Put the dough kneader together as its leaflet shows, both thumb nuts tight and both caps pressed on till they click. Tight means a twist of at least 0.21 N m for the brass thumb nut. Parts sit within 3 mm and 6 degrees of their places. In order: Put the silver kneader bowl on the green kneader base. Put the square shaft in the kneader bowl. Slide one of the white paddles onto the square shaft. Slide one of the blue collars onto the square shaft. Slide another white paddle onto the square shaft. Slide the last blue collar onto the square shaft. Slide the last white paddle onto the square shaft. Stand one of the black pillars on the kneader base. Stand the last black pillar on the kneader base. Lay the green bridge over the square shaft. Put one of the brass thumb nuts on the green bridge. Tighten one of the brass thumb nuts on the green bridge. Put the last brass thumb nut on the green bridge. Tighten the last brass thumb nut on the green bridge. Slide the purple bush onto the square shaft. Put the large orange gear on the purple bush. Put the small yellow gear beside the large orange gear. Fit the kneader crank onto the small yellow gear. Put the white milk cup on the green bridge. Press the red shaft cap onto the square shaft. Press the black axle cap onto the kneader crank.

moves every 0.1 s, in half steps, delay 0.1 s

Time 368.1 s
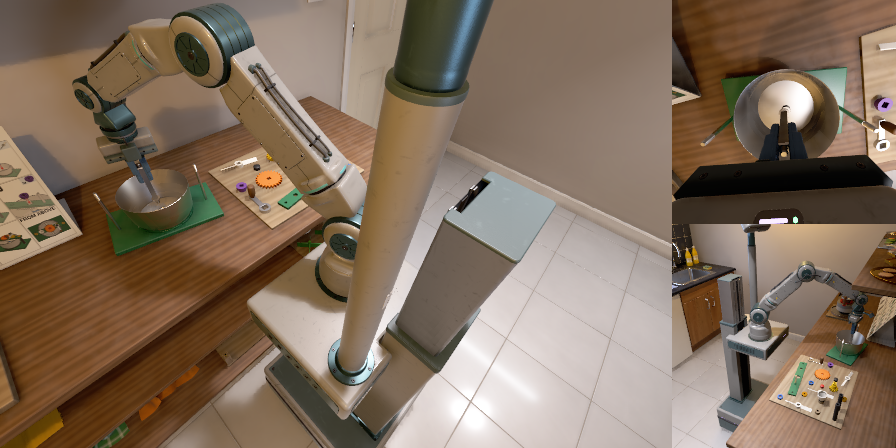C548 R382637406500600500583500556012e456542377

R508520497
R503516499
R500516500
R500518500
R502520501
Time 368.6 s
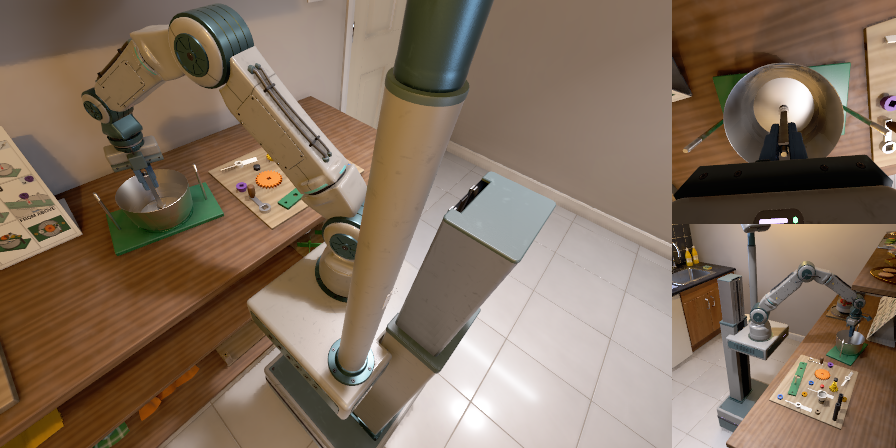C548 R383642406500600500583500555012e455543378

R500516500
hold
hold
R500502500500500500514
R500502500500500500509
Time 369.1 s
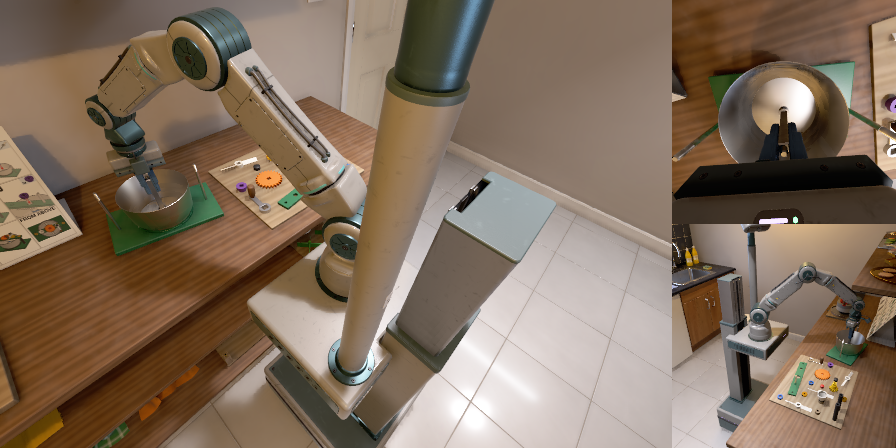C548 R383645406500600500583500555012e455543378

hold
hold
R502498501
R500486500
R500470500
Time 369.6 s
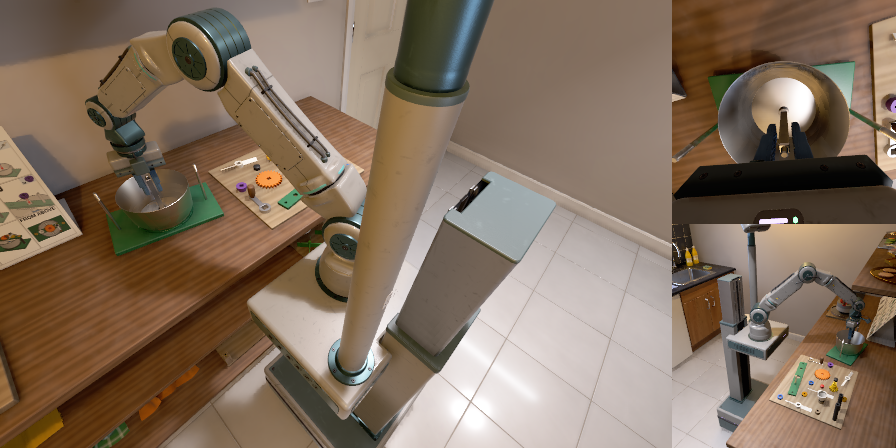C548 R383645406500600500583500555021e455543378

R500442500
R507424503500500500507
R532426521498498499500
R560442541495496496507
R581470558494496495500
